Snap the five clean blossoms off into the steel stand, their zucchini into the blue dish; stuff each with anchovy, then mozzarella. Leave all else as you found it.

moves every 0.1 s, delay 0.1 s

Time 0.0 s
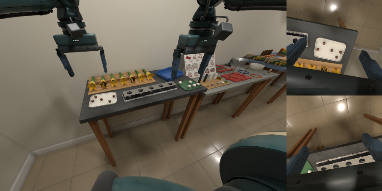C537 R546542336499600500405500469110e604495289 L452543342500600500405500469110e418501275 E482537

hold
R500498500 L500498500
R500493500e500493500 L500493500e500493500
R500485500e500485500 L500485500e500485500
R500479500e500480500 L500479500e500480500
R500475500e499478499 L500475500e502478500
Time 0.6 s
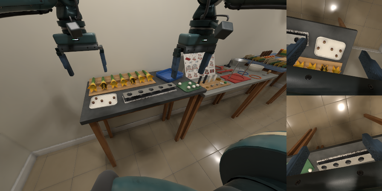C537 R546541336499600500405500469110e604495289 L452542342500600500405500469110e419501275 E482537

R500476500e499478499 L500476500e502478500
R500479500e500480500 L500479500e500480500
R500481500e500480500 L500480500e500480500
R500481500e500480500 L500481500e500480500
R500481500e500481500 L500481500e500481500
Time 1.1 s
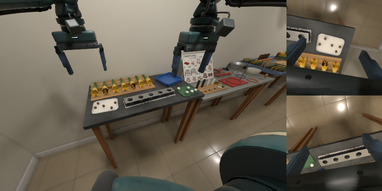C537 R546540336499600500405500469110e604494289 L452541342500600500405500469110e419501275 E482537

R500481500e500481500 L500482500e499482500
R500481500e500481500 L500481500e499481500
R500480500e500480500 L500480500e500480500
R500481500e500481500 L500481500e500480500
R500484500e501482501 L500483500e499481500
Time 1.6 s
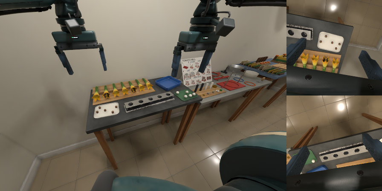C537 R546540336499600500405500469110e604494289 L452541342500600500405500469110e419501275 E482537

R500489500e502484501 L500488500e497483500
R500495500
hold
hold
hold
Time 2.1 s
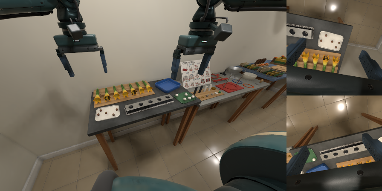C537 R546542336499600500405500469110e605495289 L452543342500600500405500469110e418501275 E482537

hold
hold
B505497501
B513492503
B522487505
B531482507
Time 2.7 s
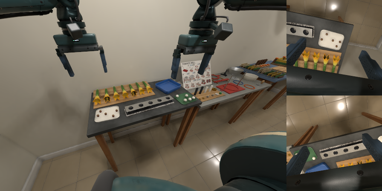C537 R546542336499600501405500469110e604495287 L452543342500600500405500469110e418501274 E482537

B539477509
B545473511
B550470512
B553468512
B556467512
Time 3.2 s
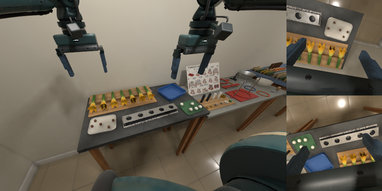C537 R546542336499600500405500469110e604495289 L452543342500600500405500469110e418501275 E482537

B557467513
B555467513
B553468513
B550471512
B544474510
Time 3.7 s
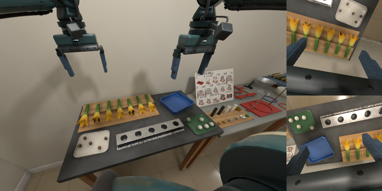C537 R546542336499600500405499469110e604495289 L452543342500600500405500469110e418501275 E482537

B538477509
B530482507
B522487505
B513492503
hold
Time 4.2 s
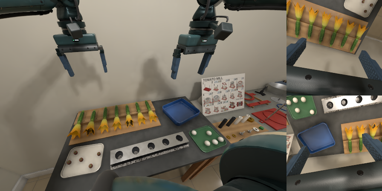C537 R546542336499600500405500469110e604495289 L452543342500600500405500469110e418501275 E482537

hold
hold
hold
hold
R503505499498502501460 L502502500501501500460
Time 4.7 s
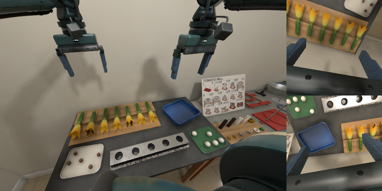C537 R546542336500600500405500469110e604495289 L452543342500600500405500469110e418501275 E482537

R506510497495505503460 L505504498503502500460
R509516495492509505460 L508506498505502500460
R511522494489513507460 L511510498507503500460
R513529491485519511460 L514515500511504500466
R512532489483523514460 L517518502514504498500
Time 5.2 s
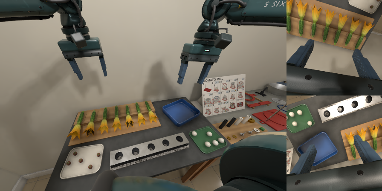C537 R551552333486598484402484492069e613505290 L457548341500599512403504474072e414501272 E482537

R508532489482526516467 L521521504516504495500
R503528491481527516500 L525523506518505493500
R498524494480527517500 L529525506519504489500
R495520497481527518500 L532525505518503486500e486509496
R491516502481528518500 L535524502515502483500e489510499
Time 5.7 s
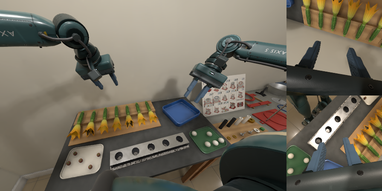C537 R552567329443577470422462549036e627532285 L472560344518588544405526486056e406504269 E482537

R488512507481527517500 L537522499512501480500e491513502
R486508513480527517500 L537520495508500478500
R484504517479526517500 L536519491504498477500
R483501522477525517500 L536518487499497476500
R482499525477523517500e500503499 L534517486495496476500
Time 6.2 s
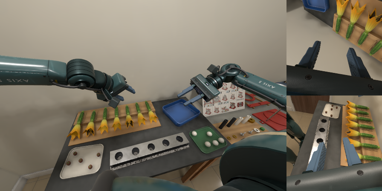C537 R544571337411542483470473592036e629555280 L492572340549569554424564489056e402513273 E482537

R484497524481518513500e500488504 L525513489494496481500
R487496521484513510500e498494507 L517509491494496487500
R489495519486511508500e496512506 L514507492494496489500
R487495520486510509500 L515508492493497489500
R479492529479511511500 L517511491490495486500
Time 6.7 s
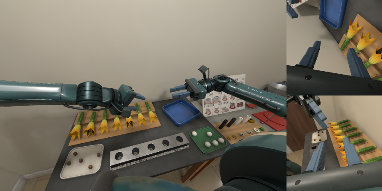C537 R535569350401516500501506600036e627559283 L503578334564559549447581473056e401526277 E482537

R469486537472512513500 L520512489486493484500
R459482537469510512500 L521513488484492484500
R453481533468506508500 L521512488482492484500
R448485525469501502500 L519511488481492485500e505528506
R444492517471498495500 L517511489481491487500e506523505
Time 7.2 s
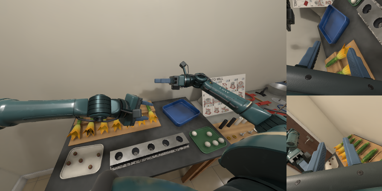C537 R513561366400504506507556582036e610573302 L514584328573554542475579443056e402544281 E482537

R444505507473497486500 L516511490480491488500e509524505
R448520500476497477500 L516510490480491489500
R460535496480500470500 L516510490479491490500
R475547495485503466500 L515510490479491491500
R492553498489505464500 L515509490479491492500
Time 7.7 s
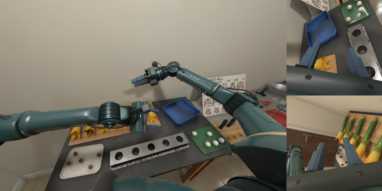C537 R488574366412547494537576554036e593561320 L523589322577554534501552415056e407557283 E482537

R507554502493508464500 L514508491479491492500
R520553506497511464500 L513508491479492493500e510512503
R530549510500512464500 L512507491481493495500
R537542513503513466500 L510506492483494496500
R539534514505513469500 L507504494486494497500
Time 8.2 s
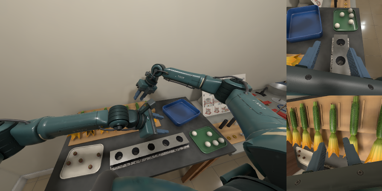C537 R502603371466594506589530535036e584552326 L530594317579556524520513403056e413564285 E482537

R535524513506511475500 L506503495490496498500
R530515511505509481500 L505502496493497498500
R522509508504506487500 L503502497494498499500
R515506505503504491500 L502502498495498499500
R508503503502502495500 L502501499
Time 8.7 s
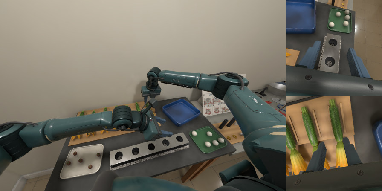C537 R515610376494599516597502524036e582549327 L532595315579557521525501403056e415566285 E482537

L501500499499500500500
hold
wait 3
R500500499
hold
hold
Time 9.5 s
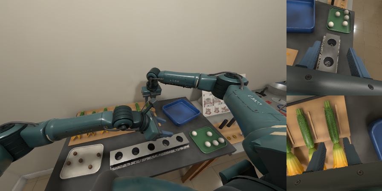C537 R515610376496598517597500524036e582549327 L532595315579557521525500403056e415566285 E482537

hold
R499505501
R499511502
R499519504
R499524505
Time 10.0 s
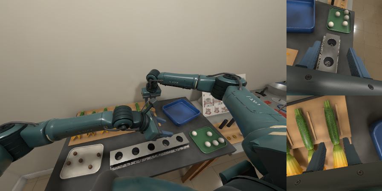C537 R515616377496598517597500524036e581551327 L532595315579557521525500403056e415566285 E482537

R498526505
R498525505
R498520504
R499514503
R500506502
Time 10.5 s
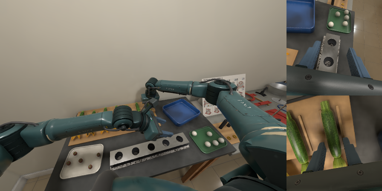C537 R514626379496598517597500524036e577557328 L532595315579557521525500403056e415566285 E482537

hold
R500500500
R500500500500500500494
hold
R500500500500500500494
hold
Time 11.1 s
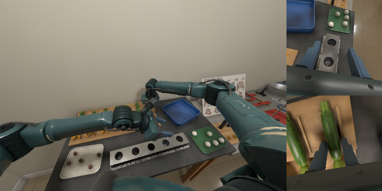C537 R514627379496598517597500524026e577557328 L532595315579557521525500403056e415566285 E482537

R500500500500500500494
hold
hold
R500500500500500500494
hold
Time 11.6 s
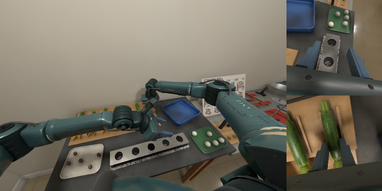C537 R514627379496598517597500524023e577557328 L532595315579557521525500403056e415566285 E482537

hold
R500493499
R500485498499500500504
R502475496497501502500
R505469494495502504500
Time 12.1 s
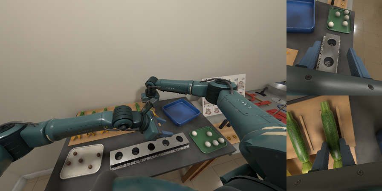C537 R515621378495599515597502523022e579555327 L532595315579557521525500403056e415566285 E482537

R508474492491504506500 L499498502502500500500
R510483490486506509500 L498496504504499501500
R513488488482508512500 L497493507507499501500
R515487486479509514500 L496491510510498502500
R516485485478510515500 L494487514514497503500
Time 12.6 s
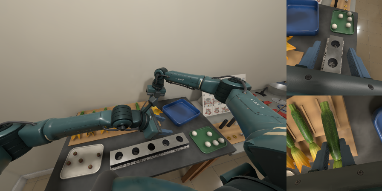C537 R521610372476597490597525507022e587554325 L531592318578556528527510404056e414565285 E482537

R516484485477510516500 L492482517517497503500
R516484485477510516500 L491479520520497504500
R516483486477510516500 L492478523522496504500e499493501
R516483487477510515500 L497478526521497504500
R515483488479509514500 L501481526519497504500
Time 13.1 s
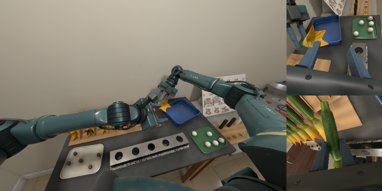C537 R529601364444573460583548473022e595558320 L527581330572546552530546417056e414562286 E482537

R513485490482508513500 L504484525516497503500
R511488492485506510500 L505487521512498502500
R507492495490504507500 L504491514508499501500
R504495497494502504500 L503495508505499500500
L501498504
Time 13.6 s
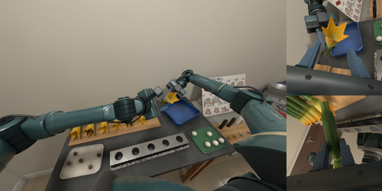C537 R535596361429551451570553452022e599560317 L529575339568537563531563429056e418562288 E482537

L500499501
R500500500500500500500
R500500500
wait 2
L506501504
L512503509500501500500
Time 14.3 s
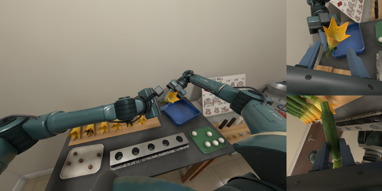C537 R535596361429551451570553452022e599561317 L529575340568536563532563429056e419562288 E482537

L520507515499501500500
L524509518
L521509516e523500507
L513506511
L506503506
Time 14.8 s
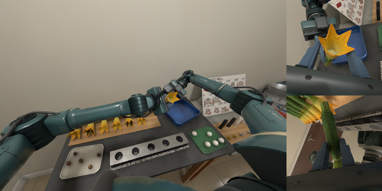C537 R535596360429551451570553452022e599560317 L540578348569537562531563429056e430562292 E482537

hold
hold
L500500500500500500497
L499500500500500500496
hold
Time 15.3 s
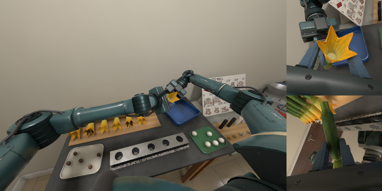C537 R535596360429551451570553452022e599560317 L541579349569537562531563429052e431563292 E482537

L500500500500500500497
hold
L500500500500500500497
hold
L500500499500500500497
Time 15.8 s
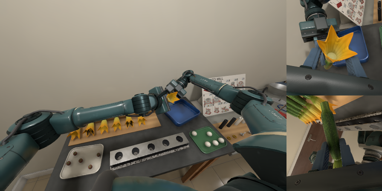C537 R535596360429551451570553452022e599560317 L541579349569537562531563429046e431563292 E482537

hold
hold
L500500500500500500496
L500500500500500500508
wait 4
L500498498
L501496497
L502491493
L504487489500501499500
L504490486498501499508
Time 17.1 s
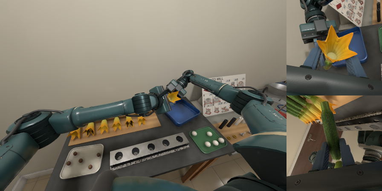C537 R535595361429551451570553452022e599560317 L541576346569537562531563428046e431562292 E482537

R500501500 L506497485495501499500
R501505503501500500500 L509510484490501499500
R503509507502499499500 L513523482486502498500
R509510507505497497500 L516536479481503497500e509511499
R516509506510494495500 L519543475477504496500e511514498
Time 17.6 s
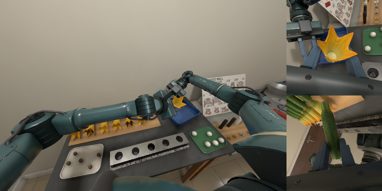C537 R537599363431554452572553456022e597561318 L547584336572547550530544416046e434564292 E482537

R526511506515491493500 L521545472476504495500e512517497
R533513507518489491500 L520543473477504496500
R538515509521488489500 L517537476480504497500
R541515510523487488500 L513528481484503497500
R542515510524486488500 L509519487489502498500
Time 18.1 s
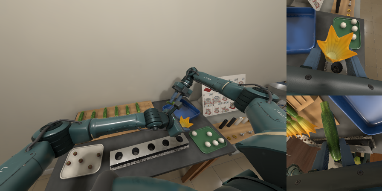C537 R557607367455583466589546496022e603556315 L558606322579557523525503403046e441573290 E482537

R542515511523486488500e519490486 L505511492494501499500
R542515511523486489500e520491485 L502505497
R541514512523486489500 L500501499499500500500
R540513512523486489500
R538512511522487489500
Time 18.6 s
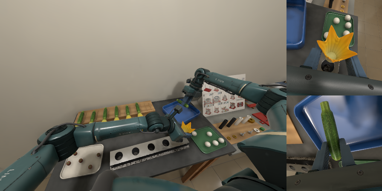C537 R578614373478597494592522532022e614553305 L558608321580557520525499403046e442574290 E482537

R532509510518489491500
R526507508515492493500
R517505506510495495500
R510503503506497497500
hold
